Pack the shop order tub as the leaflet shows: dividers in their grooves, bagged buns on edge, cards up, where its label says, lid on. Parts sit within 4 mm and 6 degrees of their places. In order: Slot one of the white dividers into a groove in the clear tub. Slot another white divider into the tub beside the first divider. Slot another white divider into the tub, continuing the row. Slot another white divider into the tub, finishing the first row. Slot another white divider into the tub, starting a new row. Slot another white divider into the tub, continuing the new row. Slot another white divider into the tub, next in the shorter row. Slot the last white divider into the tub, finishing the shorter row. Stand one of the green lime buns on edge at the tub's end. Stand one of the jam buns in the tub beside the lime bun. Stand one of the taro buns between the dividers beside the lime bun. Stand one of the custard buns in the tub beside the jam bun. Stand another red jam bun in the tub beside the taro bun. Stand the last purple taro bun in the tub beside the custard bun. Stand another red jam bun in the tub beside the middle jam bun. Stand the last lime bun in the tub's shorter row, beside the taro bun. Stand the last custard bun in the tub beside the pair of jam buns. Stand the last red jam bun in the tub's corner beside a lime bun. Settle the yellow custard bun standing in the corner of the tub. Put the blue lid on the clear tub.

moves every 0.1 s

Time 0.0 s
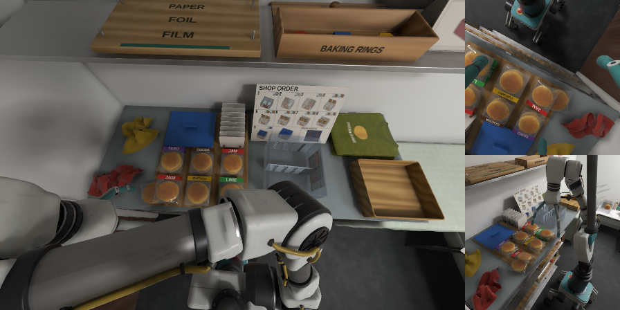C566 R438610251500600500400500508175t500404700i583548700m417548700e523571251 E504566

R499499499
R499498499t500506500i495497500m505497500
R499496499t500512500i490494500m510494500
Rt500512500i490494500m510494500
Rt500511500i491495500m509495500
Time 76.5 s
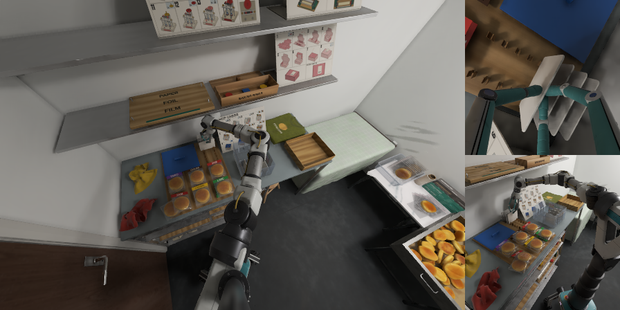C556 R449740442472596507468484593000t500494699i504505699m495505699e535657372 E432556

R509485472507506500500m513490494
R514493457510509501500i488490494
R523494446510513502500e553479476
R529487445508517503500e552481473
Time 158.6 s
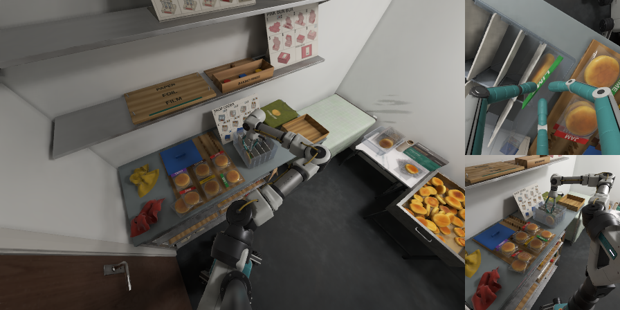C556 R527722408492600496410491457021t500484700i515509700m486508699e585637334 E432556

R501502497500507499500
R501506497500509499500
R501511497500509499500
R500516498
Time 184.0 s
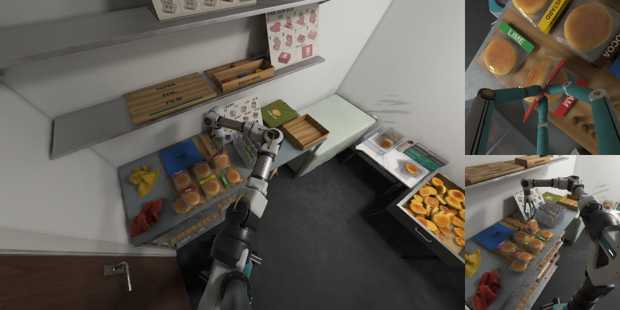C556 R478725403500596471444524579005t500494699i508506698m491506699e547648367 E432556

R522461485508494522500
R523460493507489520500
R523460503506485517500
R523462511506482513500
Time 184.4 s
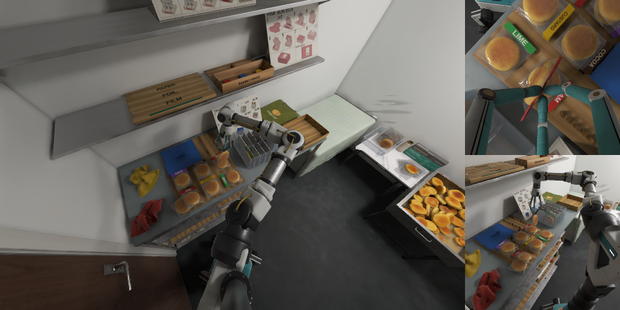C556 R484712403481596478430503572005t500494699i507506698m491506699e565639356 E432556

R522463517506480511500
R521464519506479509500
R520465520506478508500
R520466520507478508500
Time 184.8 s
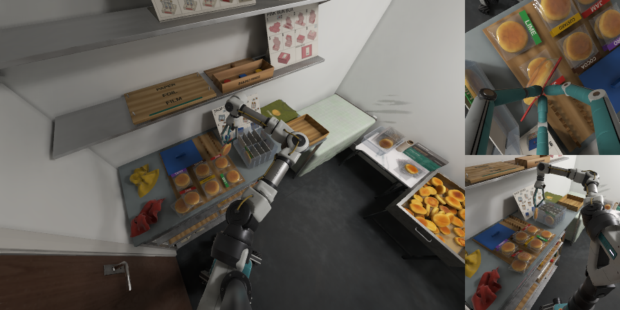C556 R491700410476595480415490552004t500494699i507506698m491506699e568638353 E432556

R521469520507479508500
R521472520507479508500
R521475520507479508500
R519478521508479508500
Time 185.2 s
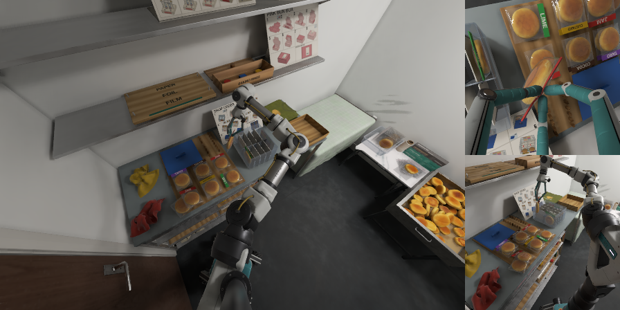C556 R498691417471594481407477528004t500494699i507506698m491506699e568640353 E432556

R519482521508479508500
R519484521509479508500
R520488521509479508500
R520491522509479508500t500504499
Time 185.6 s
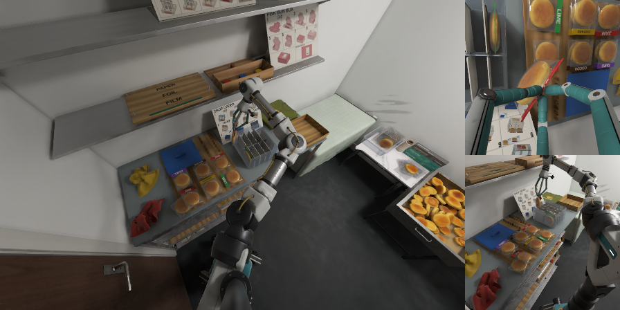C556 R505686425466593483406466501004t500494699i507506698m491506698e566642355 E432556

R519494522509479508500m503498499
R518497522510479508500
R518499521510481508500
R517501520509482507500m503497499
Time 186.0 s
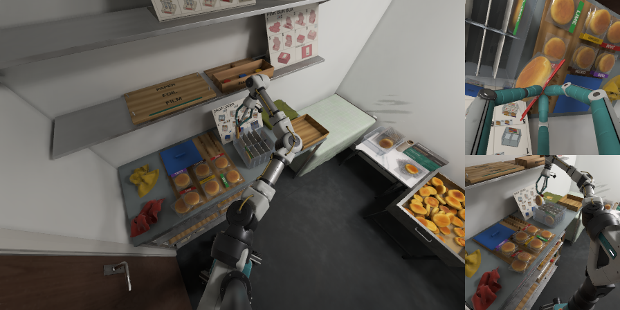C556 R511685433461591484412458475004t500493699i506506698m493507698e563644357 E432556

R515501516508485506500i499497499
R510501512506488505500
R507500507505493503500
Rt500505498
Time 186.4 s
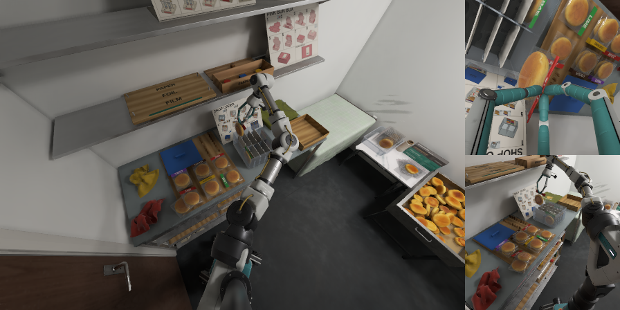C556 R514686438458590485419456461003t500493699i507505698m494506698e560645359 E432556

hold
R500499498
hold
hold
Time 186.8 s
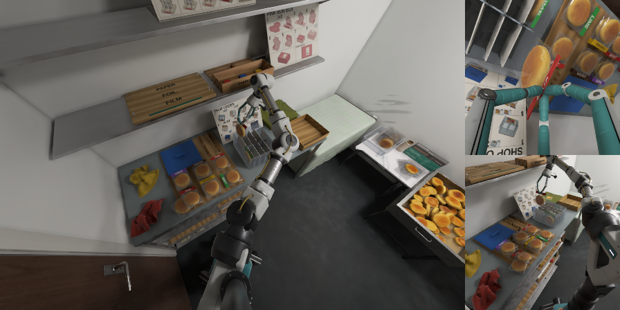C556 R514686438458590485419456461003t500494699i507506698m495506698e561645359 E432556

hold
hold
R500498498500499500500
R501498498i499497500
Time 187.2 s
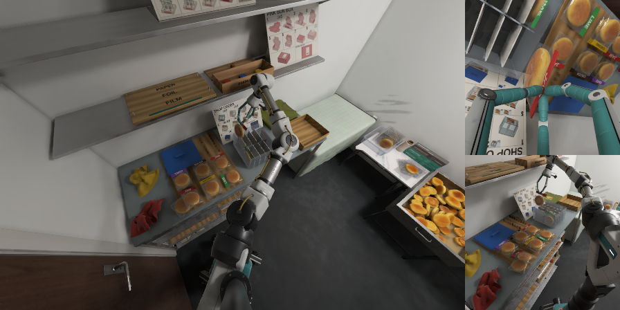C556 R514686438458590485419456460003t500494699i506506698m493506698e560645359 E432556

Rm502497499
hold
R500498497
hold
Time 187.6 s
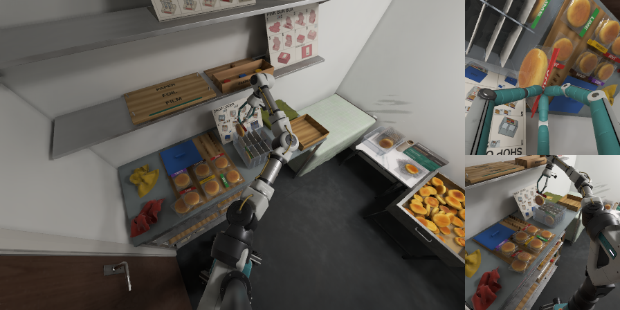C556 R514686438459590485419456460003t500494699i506507699m494505698e560645360 E432556

hold
hold
hold
R500501500
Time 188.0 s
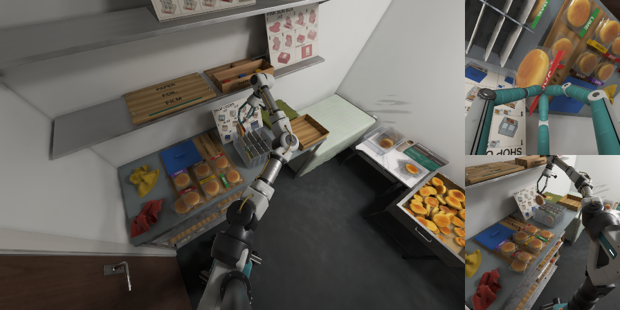C556 R514686438459590485419456460003t500493699i506507699m494505698e560645359 E432556

R500504502501499500500m500498500
R499507503i499496499
R499508503501499500500t500504499i500497499m500498500
R499508503501499500500
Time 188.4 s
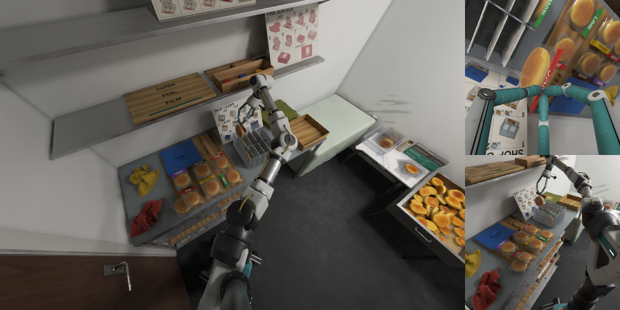C556 R514689439459590485420456459004t500493699i506506698m494506699e559645360 E432556

R499508503502498501500m500498500
R500514502
R500521500
R501533499
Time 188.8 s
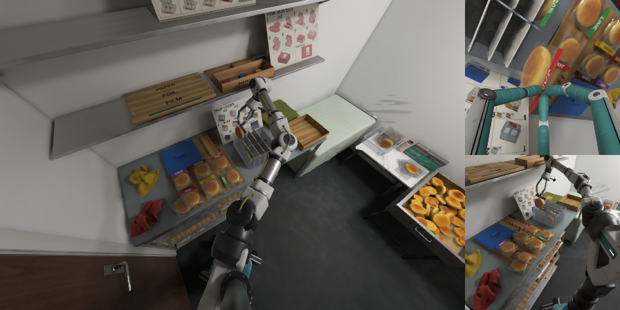C556 R514695441458590486421456457004t500493699i506506698m493506699e559646360 E432556

R500542498
R500548497
R501551496
R502550494i500498500
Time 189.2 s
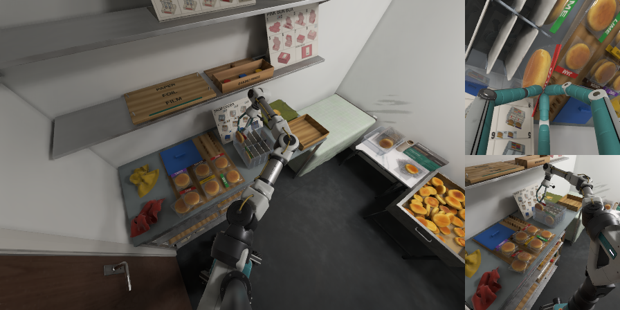C556 R514711441458590486421456457003t500493699i507506698m495506698e562647359 E432556

R503548493
R502543494
R501536496
R500527498
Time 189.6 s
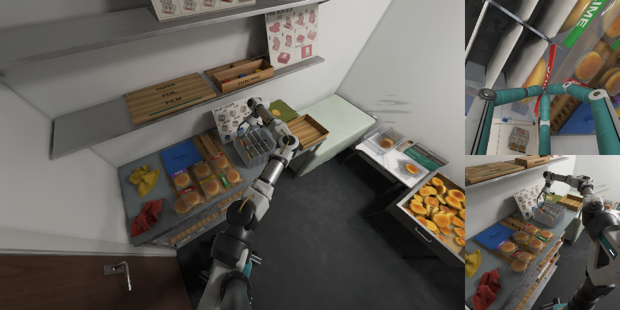C556 R515726439458590486421456457004t500494699i508506699m494507699e563648358 E432556

R499519498
R500510498
Rm500498499
Rt500503499m500498499
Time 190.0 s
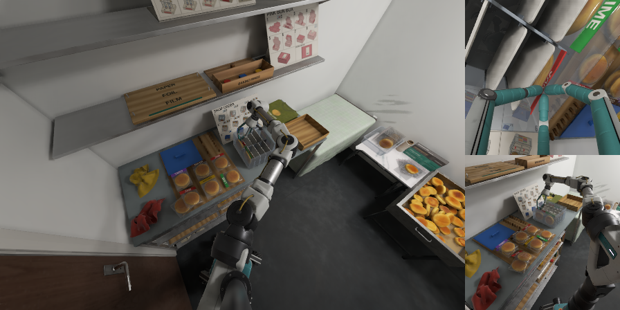C556 R515730439458590486421456457004t500493699i507506699m493506699e563648358 E432556

R499499498
hold
hold
hold
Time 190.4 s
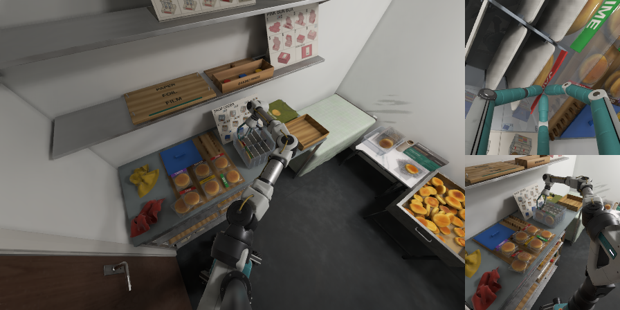C556 R515730439458590486421456457005t500493699i507506698m492506699e563648358 E432556

hold
R500492498t500504499
R500487498499501499500
R499488500498505499500
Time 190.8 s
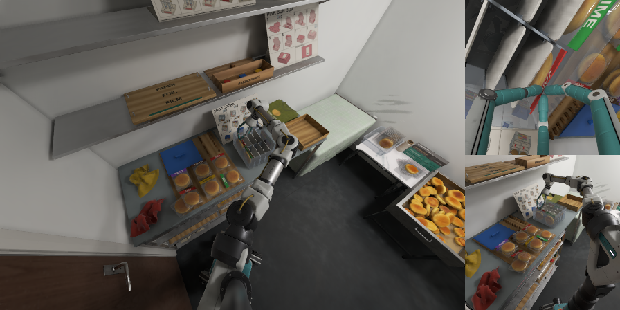C556 R515728439458590486421456457005t500493700i507506698m492506699e563648358 E432556

R498493502496508499500
R497498503496509499500
R497501503496508499500
R498505501
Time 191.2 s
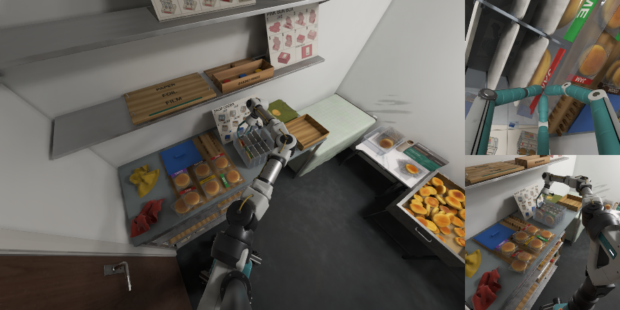C556 R514727441458590485416456468005t500493700i507506698m492506699e561648359 E432556

R499508499499503499500
hold
R500503498
hold
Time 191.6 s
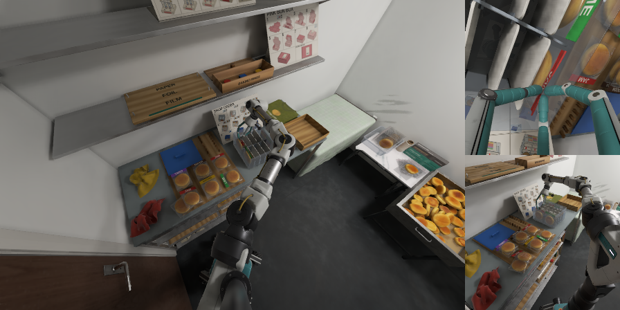C556 R514730441459590486416456469005t500493700i506506698m492507699e560649360 E432556

hold
hold
hold
hold
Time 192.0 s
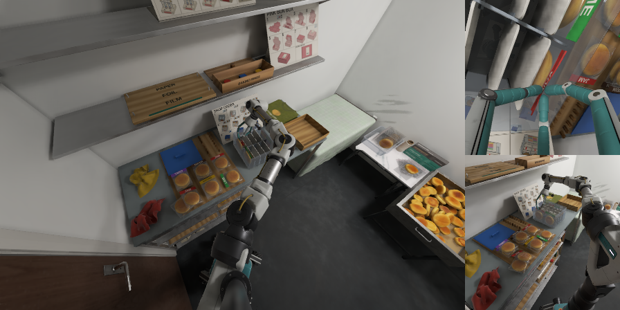C556 R514730441459590486415456469005t500493700i507506699m492507699e560649360 E432556

hold
hold
R500498498t500503499
R500497498t500499499i502499500m498499500
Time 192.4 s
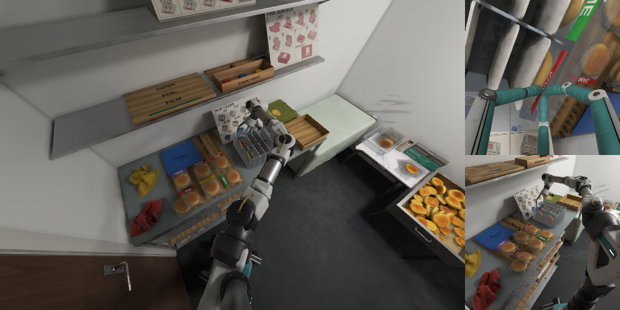C556 R514730441459590486416456469005t500493700i507506699m492506699e560649360 E432556

R501495498t500493500i505501501m495501501
R501494499t500491500i507502501m494502501
R502491499t500492500
R502487499t500497500
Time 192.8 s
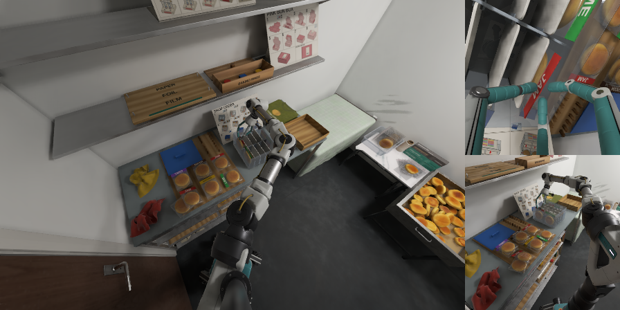C556 R515728441459590486415456469019t500484699i514508700m486508699e560648360 E432556

R503483499
R504481499
R503485499
hold
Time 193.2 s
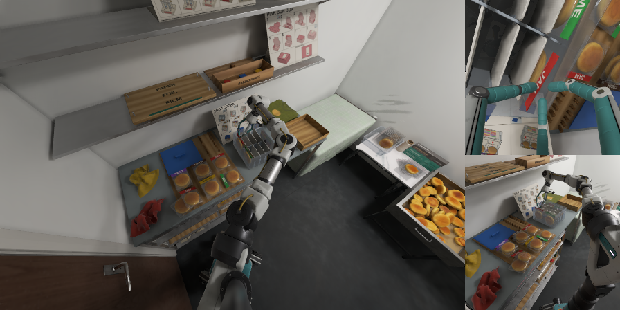C556 R516723442459590486415456469020t500484700i514508700m486508699e561648359 E432556

hold
hold
hold
hold
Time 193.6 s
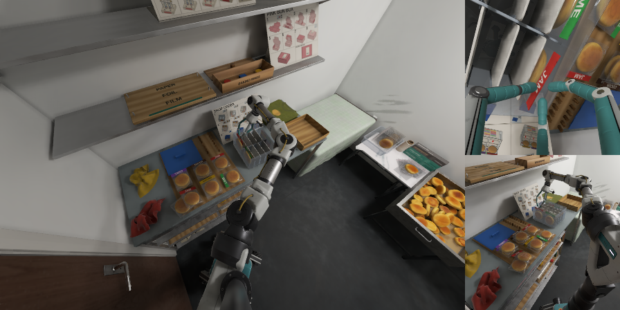C556 R516722441459590486415456469020t500484700i514508700m486508699e561648359 E432556

hold
R497506495501499500500e495506505
R495513492501498501500e497507503
R494518492e496507503
